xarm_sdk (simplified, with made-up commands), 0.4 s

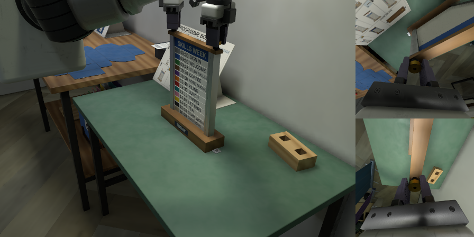R 475 -118 1086, 0 0 -100, 95 30 0, 25. L 476 118 1085, 0 0 -100, -67 -74 0, 27. Camera -94 -813 1337, 46 73 -50, 85 -53 1
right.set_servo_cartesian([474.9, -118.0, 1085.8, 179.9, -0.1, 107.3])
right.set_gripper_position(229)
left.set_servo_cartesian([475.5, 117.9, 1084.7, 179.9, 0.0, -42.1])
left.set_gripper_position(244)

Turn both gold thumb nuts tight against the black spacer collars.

right.set_servo_cartesian([474.7, -118.4, 1085.8, 180.0, 0.0, 55.7])
right.set_gripper_position(0)
left.set_servo_cartesian([475.8, 118.2, 1084.6, 179.8, 0.0, -93.4])
left.set_gripper_position(0)
